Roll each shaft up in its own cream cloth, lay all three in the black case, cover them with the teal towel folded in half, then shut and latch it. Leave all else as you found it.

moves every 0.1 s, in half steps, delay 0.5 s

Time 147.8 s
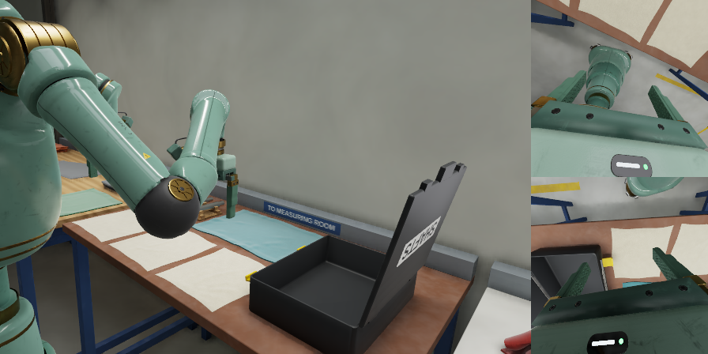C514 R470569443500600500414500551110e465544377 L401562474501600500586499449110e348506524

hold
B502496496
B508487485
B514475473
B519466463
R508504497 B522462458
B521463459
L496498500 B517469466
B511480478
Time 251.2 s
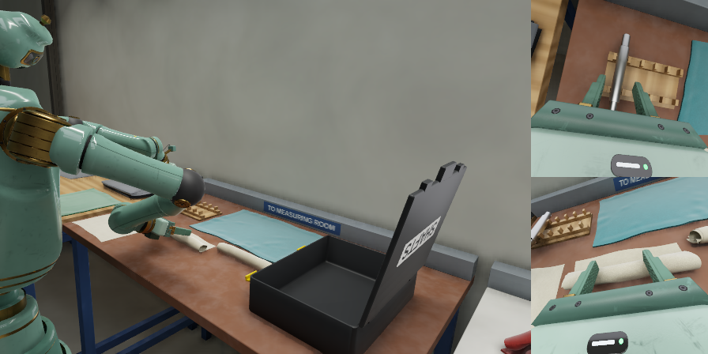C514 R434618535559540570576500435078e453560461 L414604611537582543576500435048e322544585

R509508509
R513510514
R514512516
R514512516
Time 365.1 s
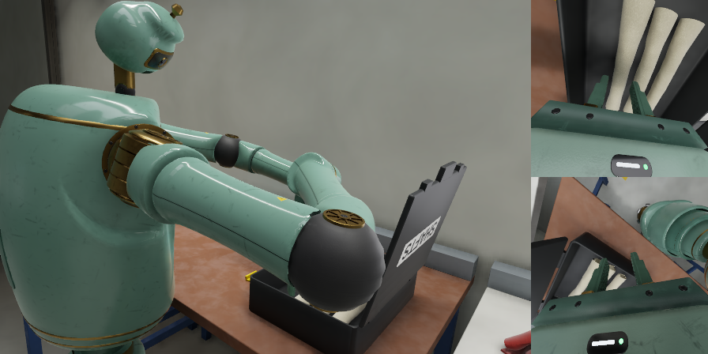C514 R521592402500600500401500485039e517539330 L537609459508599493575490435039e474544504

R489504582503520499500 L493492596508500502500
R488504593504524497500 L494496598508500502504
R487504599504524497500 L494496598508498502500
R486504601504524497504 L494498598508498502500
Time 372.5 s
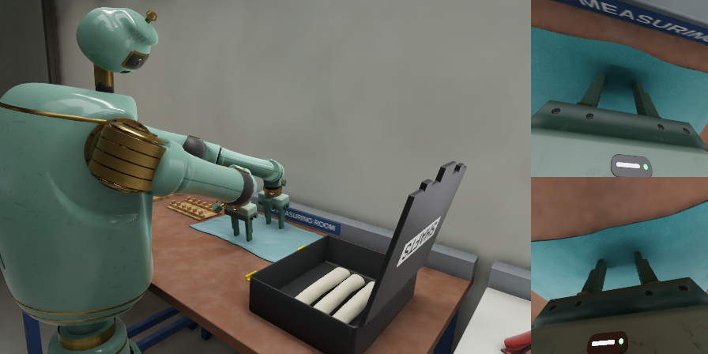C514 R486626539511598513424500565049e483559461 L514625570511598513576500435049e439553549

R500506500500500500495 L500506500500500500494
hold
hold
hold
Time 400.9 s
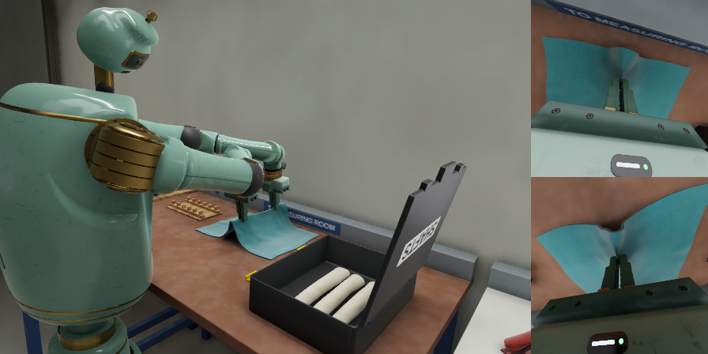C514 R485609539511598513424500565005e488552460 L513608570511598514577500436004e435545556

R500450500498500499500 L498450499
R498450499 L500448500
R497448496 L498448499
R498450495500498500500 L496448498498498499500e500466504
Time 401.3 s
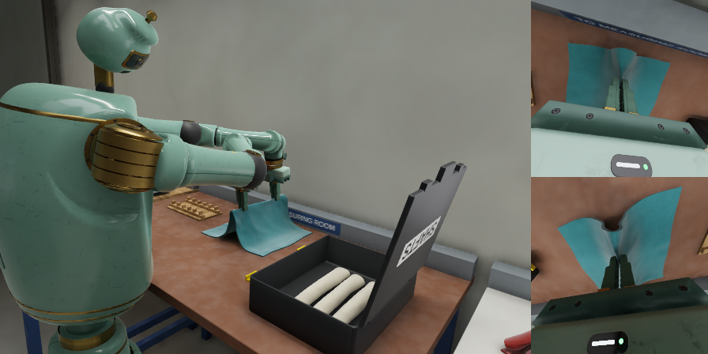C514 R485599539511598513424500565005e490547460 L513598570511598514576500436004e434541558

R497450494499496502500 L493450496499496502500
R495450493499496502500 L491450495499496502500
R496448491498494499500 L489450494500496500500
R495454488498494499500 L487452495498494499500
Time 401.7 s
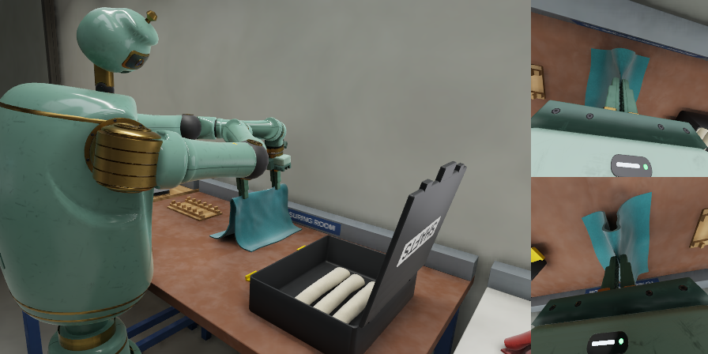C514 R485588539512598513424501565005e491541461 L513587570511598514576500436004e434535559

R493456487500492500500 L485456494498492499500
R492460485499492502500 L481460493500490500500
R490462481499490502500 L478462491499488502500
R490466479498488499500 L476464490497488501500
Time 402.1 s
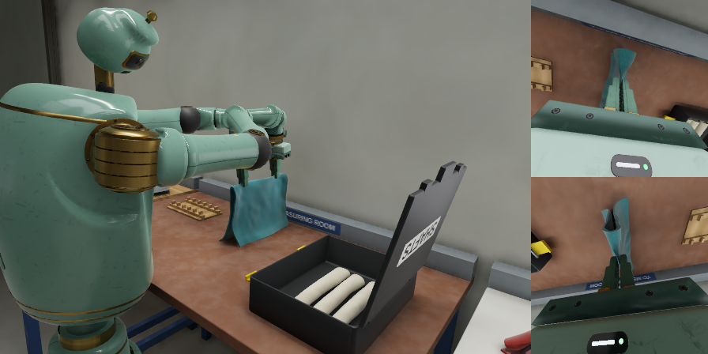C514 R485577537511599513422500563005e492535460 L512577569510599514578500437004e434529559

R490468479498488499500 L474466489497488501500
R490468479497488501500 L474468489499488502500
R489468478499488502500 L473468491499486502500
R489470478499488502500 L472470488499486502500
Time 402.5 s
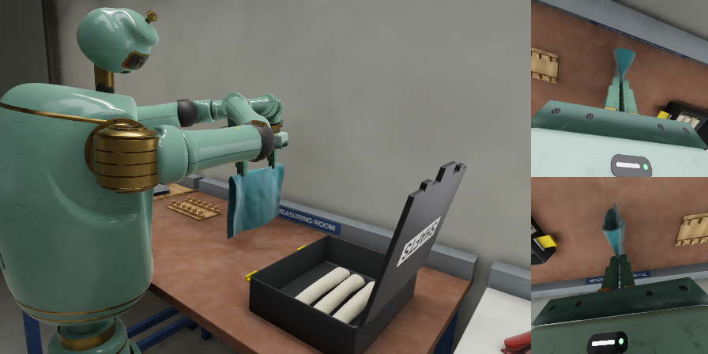C514 R483569535510599513419500558005e494530459 L508568568510599514581500442004e431524561

R489472478497486501500 L472470488500486500500
R489476478497486501500 L471476487500486500500
R490478477499486502500 L469478486497486501500
R488480476499484502500 L467480485497484501500
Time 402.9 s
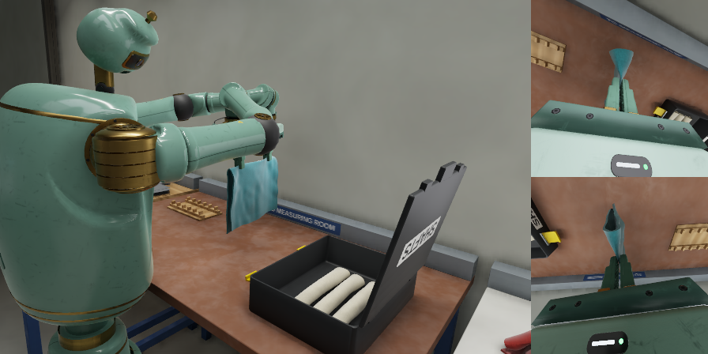C514 R481562531509599513414501551005e496526456 L503561566508599514586500449004e427519564

R488482476497484501500 L467482485499484502500
R488482476498484499500 L467482485499484502500
R490482477498484499500 L468482483497484501500
R491484478499486502500 L470484484497486501500
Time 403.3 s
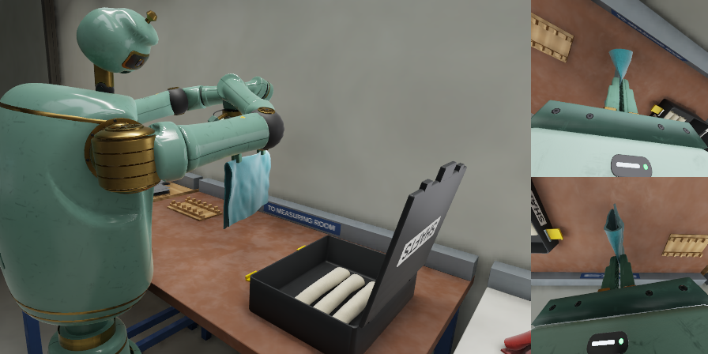C514 R479556526507599513409500542005e499522454 L497556564507599514591500458004e423514566

R491488482499490502500 L475486487499488502500
R491492486499492502500 L481490493499492502500
R496494491498494499500 L488492494500494500500
hold
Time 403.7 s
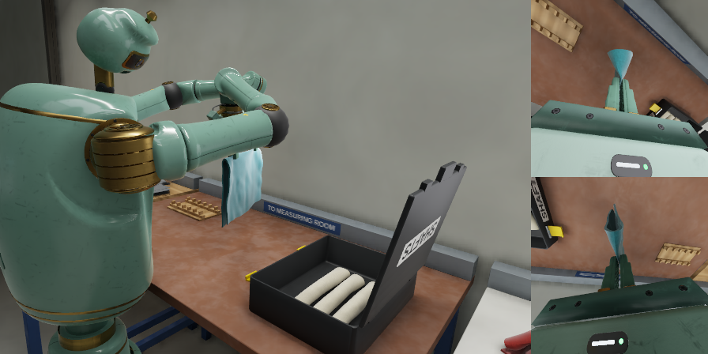C514 R477553521505599514405501531005e501520451 L490552561505599514595500469004e418510567

hold
R498498499
hold
hold
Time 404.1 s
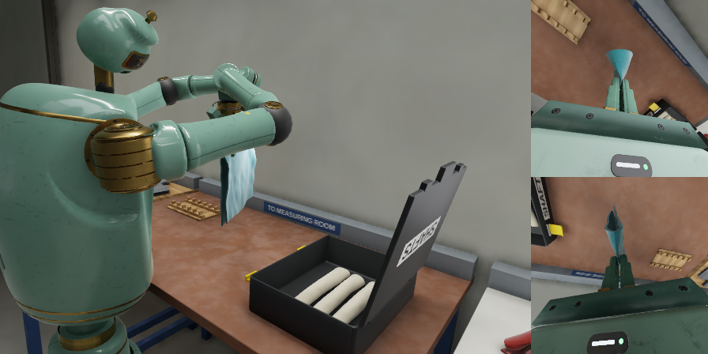C514 R475550518503599513403500524005e503518449 L486550559503599513597500475004e414506568

hold
B500499499
B502495491
B504487477
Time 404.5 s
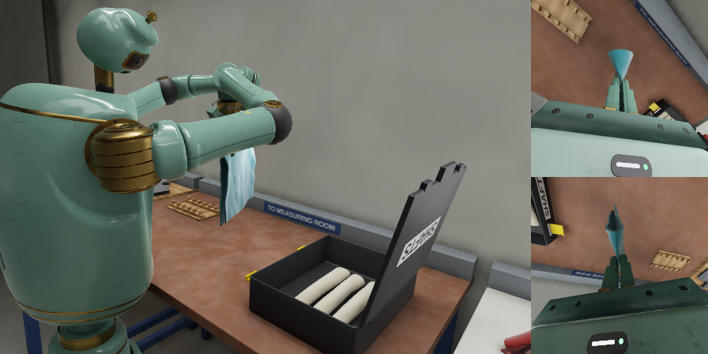C514 R475550518504599513403501523005e503518448 L485550558503599513597500476004e414506568

B506478462
L505498494501498503500 B508469448
B510463437
R503498495502500501500 B510460431
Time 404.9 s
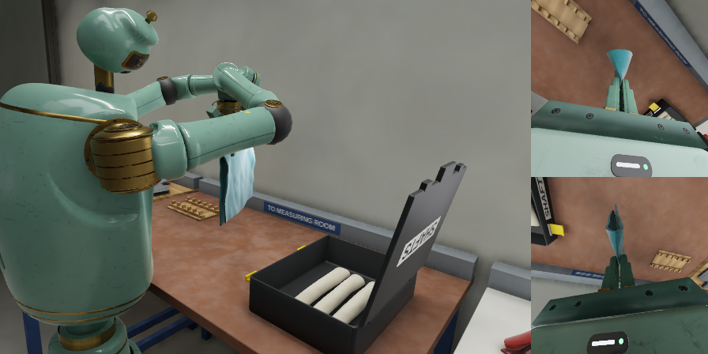C514 R475550517504599513403501524005e503518448 L486550558504599513597500476004e414506568

B510457427
B510457427
L497496496501502498500 B510460432
L496498500 B510465440
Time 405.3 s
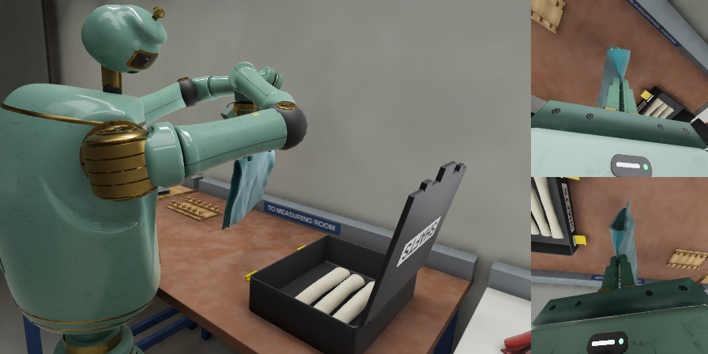C514 R492550500505599512406501535005e509518431 L507550539504599512594500465004e433506560

B508471451
B506479465
B503488480
hold
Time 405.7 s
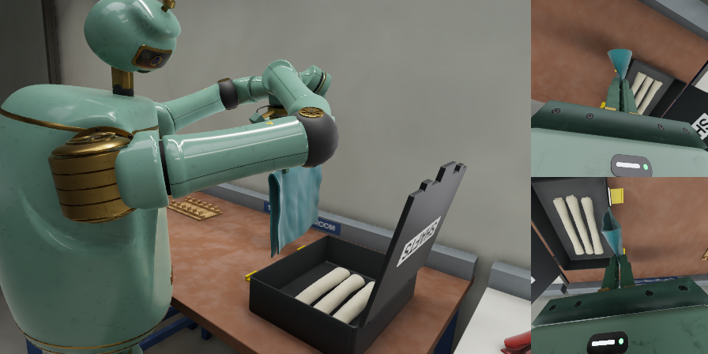C514 R515550465507599512416500554005e517518395 L537550500507599512584501446004e469506536

hold
hold
hold
hold
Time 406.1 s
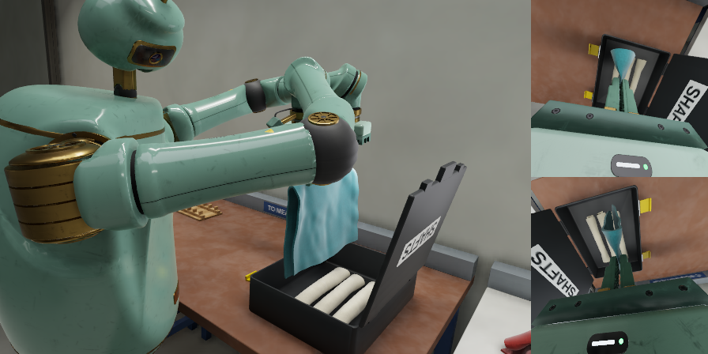C514 R525550441509599511424500564005e518518369 L552549473509599511576501436004e491506516

hold
hold
hold
hold
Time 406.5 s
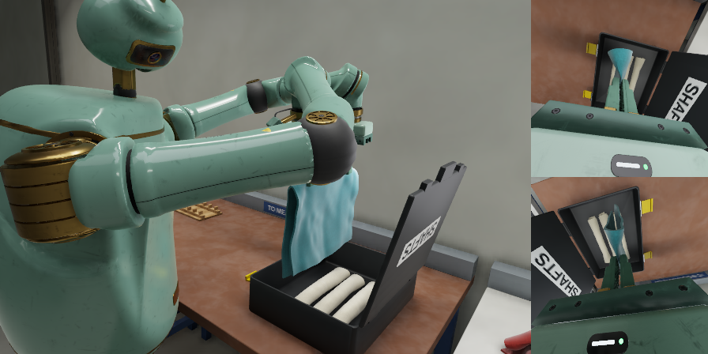C514 R524550441509599510424500565005e517518366 L552550473509599510576500435004e493506514

hold
hold
hold
hold
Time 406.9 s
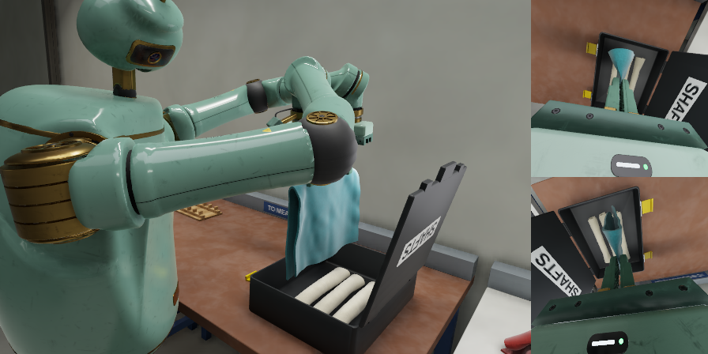C514 R524550441509599510424500565005e517518366 L552550472509599510576500435004e493506514

hold
hold
hold
hold
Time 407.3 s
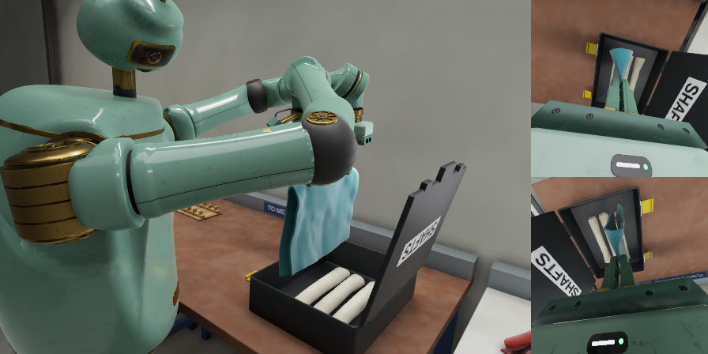C514 R525550441509599510424500565005e517518367 L552550472509599511576500435004e493506514

hold
hold
hold
hold
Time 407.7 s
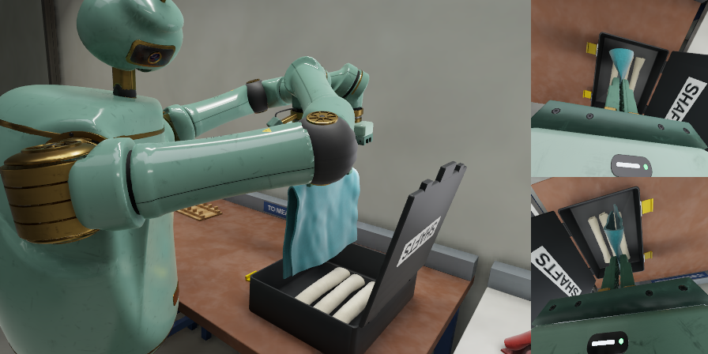C514 R525550441509599510424500565005e517518367 L552550472509599511576500435004e493506514

hold
hold
hold
hold
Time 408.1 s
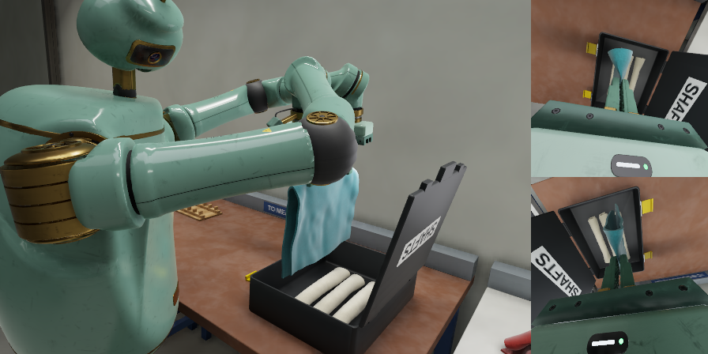C514 R525550441509599510424500565005e517518367 L552550472509599511576500435004e493506514

hold
hold
hold
hold
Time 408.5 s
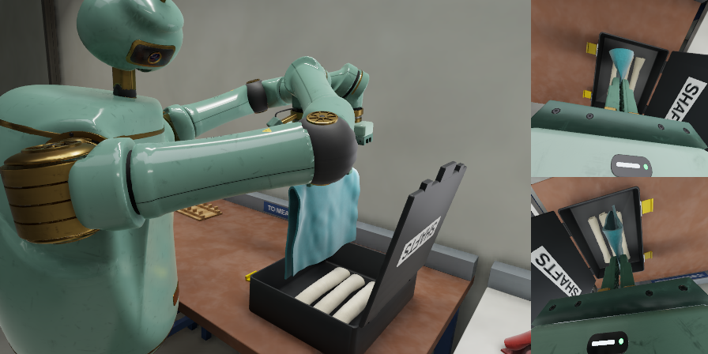C514 R525550441509599510424500565005e517518367 L552550472509599511576500435004e493506514

hold
hold
hold
hold
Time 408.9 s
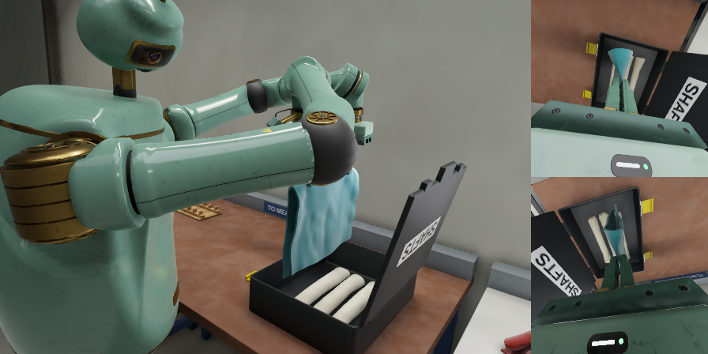C514 R525550441509599510424500565005e517518367 L552550472509599511576500435004e493506514

hold
hold
hold
hold
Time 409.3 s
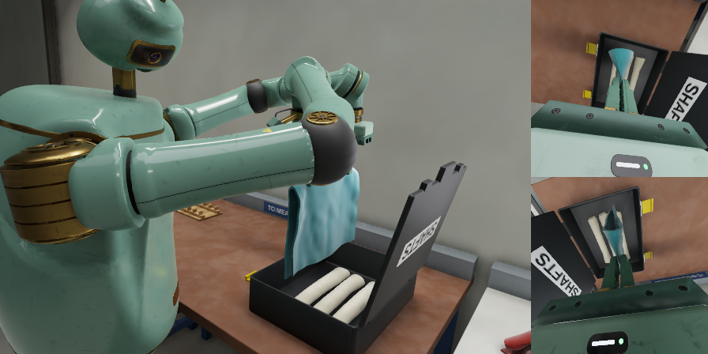C514 R525550441509599510424500565005e517518367 L552550472509599511576500435004e493506514

hold
hold
hold
hold
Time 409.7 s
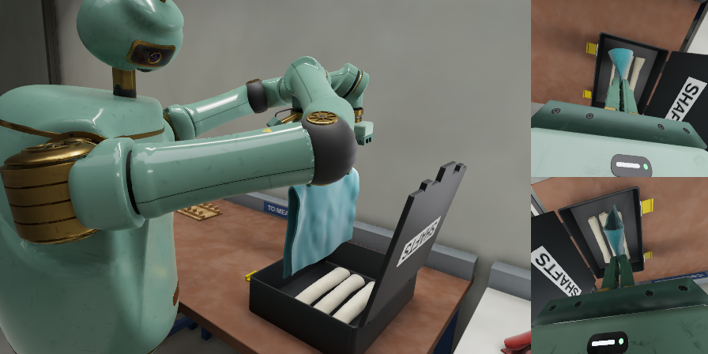C514 R525550441509599510424500565005e517518367 L552550472509599511576500435004e493506514

hold
hold
hold
hold
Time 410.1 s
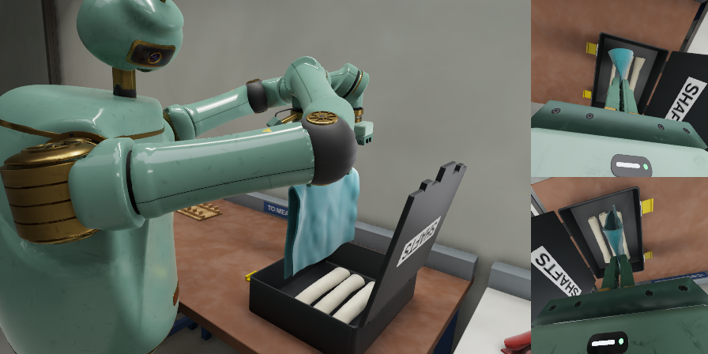C514 R525550441509599510424500565005e517518367 L552550472509599511576500435004e493506514

hold
hold
hold
hold
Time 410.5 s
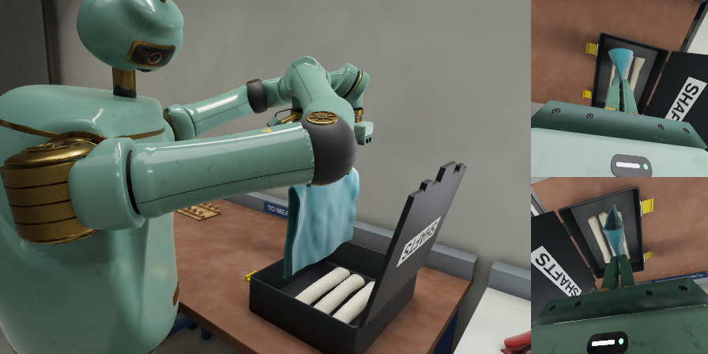C514 R525550441509599510424500565005e517518367 L552550472509599511576500435004e493506514

R502500496 L505500496
R509500491498500499500 L509500491499500497500
R517502484497500496500 L517502484497500496500
R524502479497500496500 L526502480496500495500
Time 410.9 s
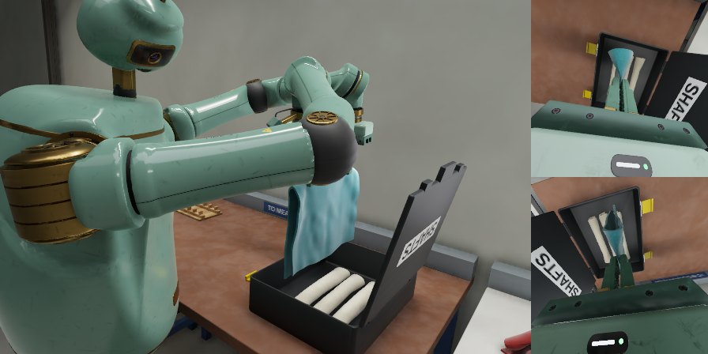C514 R525550441509599510424500565005e517518367 L552550472509599511576500435004e493506514

R531504475496500495500 L534504473496502495500
R535504471497500494500 L539504468495502493500
R537504467495500493500 L541504465496500491500
R537504467497500494500 L540504467496500491500
R536504469496500495500 L542504467495500493500
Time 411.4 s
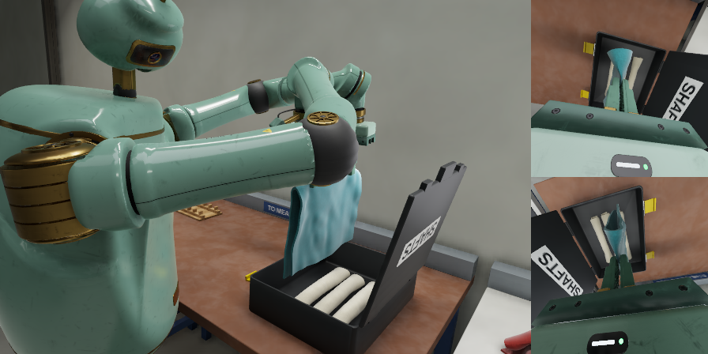C514 R527550439510599509424502565005e518518365 L554550471510599510576499435004e494506512

R536504469494500495500 L542506467495502493500
R538504470495500493500e503512486 L542504467496502491500
R538504470495500493500e503514486 L540504467494500490500
R535504471497500494500e503512486 L536508469495500493500
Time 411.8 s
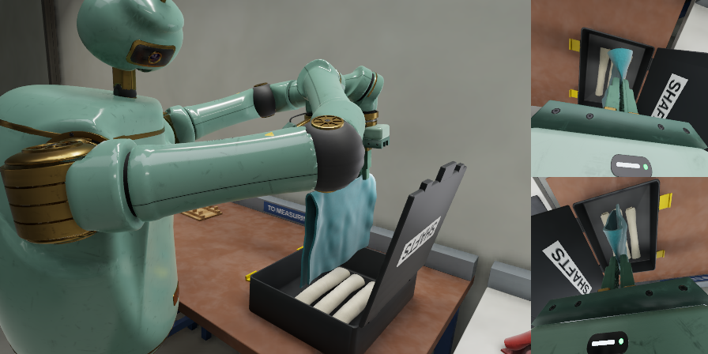C514 R534551433514599506424506565005e518519361 L562551464513599506576494435004e499508506

R534506473496502495500e502510488 L532512474495500493500
R529510474496500495500 L526518480497500494500
R524514479496500495500 L520522483497500494500
R518520482496500495500 L514526487497500494500
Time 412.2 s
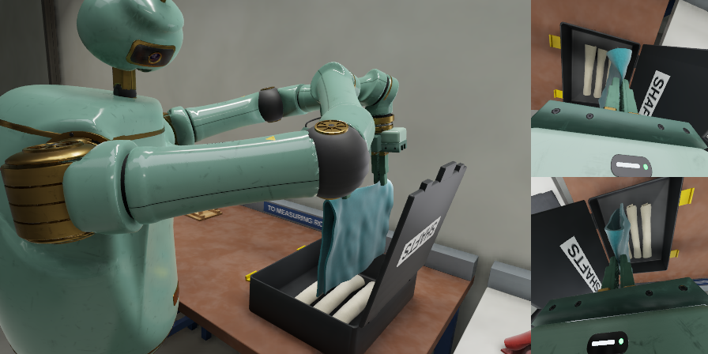C514 R542553427518598503424512564005e519521358 L571552457518598503575488435004e503511498

R514524487496500495500 L510528489
R509526491497500496500 L507530495
R508528493499500497500 L505532496498500499500
R505530494499500497500 L501534498
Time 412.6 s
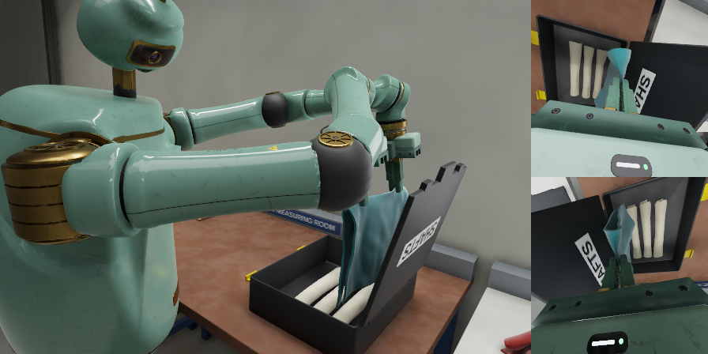C514 R550554421521598500425516564005e520523355 L578555452522598500575483436004e506514491

R502530496 L498534499499500497500
R498530499 L498530499
R498530499 L500524500
R498528499e498528499 L500518500
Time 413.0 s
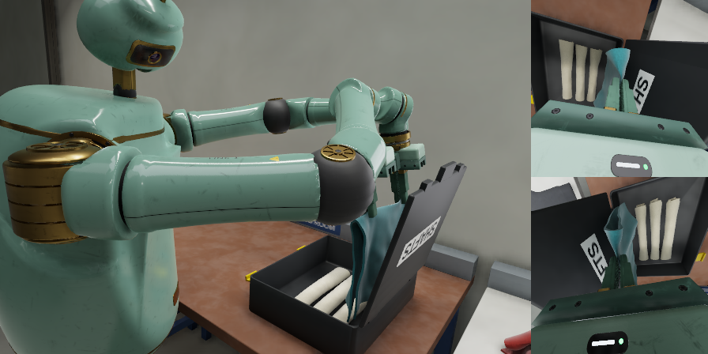C514 R553559418524597498425520563005e520527353 L580561449524597498575480436004e507518490

R497522501e499526502 L498510499
R497516501
R498510499
R500504500 L500498500
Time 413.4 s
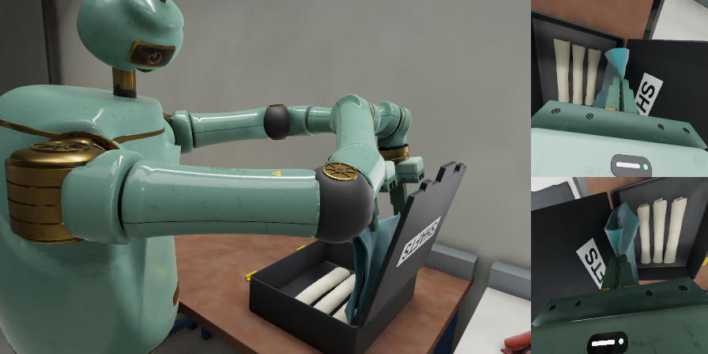C514 R554566417525597497425521563005e520532352 L581568449525597498575479437004e507522491

hold
hold
R498498499
hold
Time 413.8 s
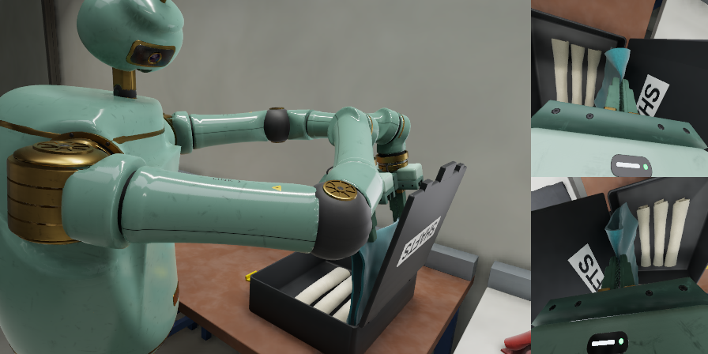C514 R554571417525597497425521563005e520537352 L581572449525597498575479437004e507523492

hold
hold
hold
hold
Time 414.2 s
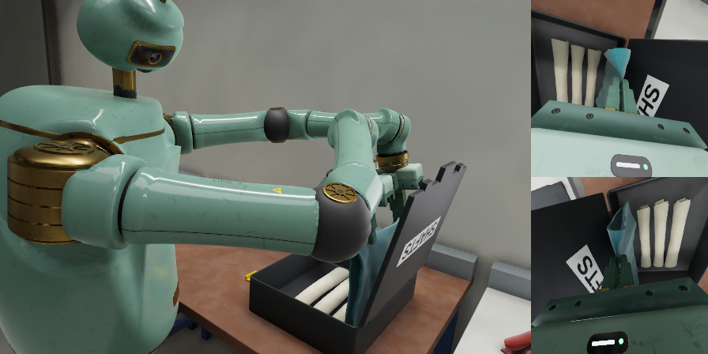C514 R554572417525597497425521563005e520538352 L581571449525597498575479437004e507523492

hold
hold
hold
hold
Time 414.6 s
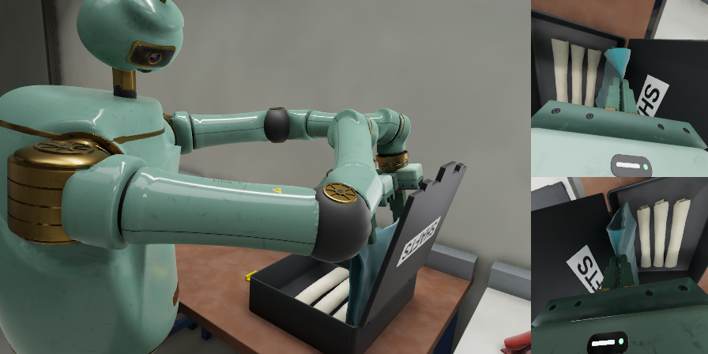C514 R554572417525597497425521563005e520538352 L581571449525597498575479437004e507523492

hold
R497500501 L497500501
R497504501 L497504501
R496510503 L496508503
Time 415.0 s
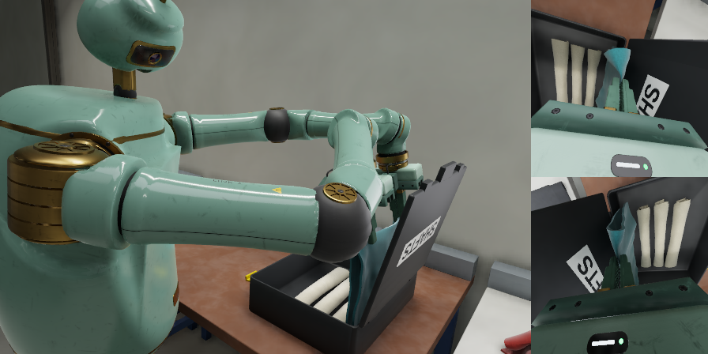C514 R554572417525597497425521563005e520538352 L581571449525597498575479437004e508523492

R494512503 L494512503
R489516508 L489516508
R486516511 L486518511
R482516513 L484516514
R480516517 L480516517
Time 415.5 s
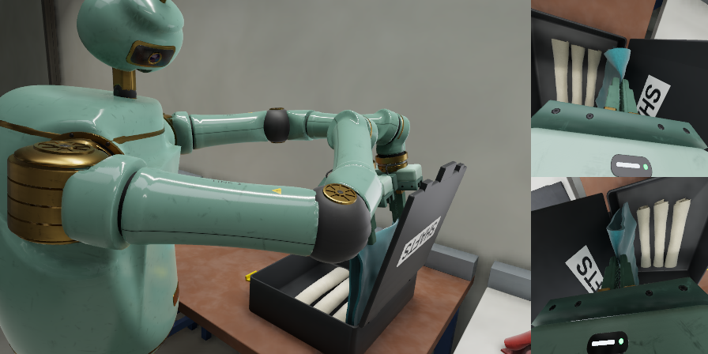C514 R554573417525597497426521563005e520538352 L581572449525597498575479437004e507523492

R477516518 L477516518
R476516519 L476516519
R474518520 L474516520
R473518522 L473518522
